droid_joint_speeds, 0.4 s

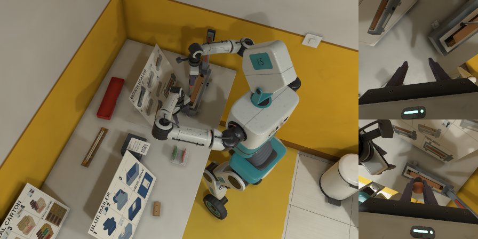R joints 97 1 -78 69 92 -103 -157, 478 41 226, 0 0 -100, 73 -69 0, 29. L joints 108 45 -121 110 -72 68 53, 390 187 77, -15 -11 -98, -5 -99 11, 72. Torso joints 329. Base. Camera -275 925 1788, 34 -36 -87, -68 -73 4

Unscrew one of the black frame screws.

[0.03, -0.01, 0.03, -0.03, 0.01, -0.04, 0.48, 1.00, 0.00, 0.00, 0.00, 0.00, 0.00, 0.00, 0.00, 0.44, 0.000, 0.000, 0.000, 0.000]
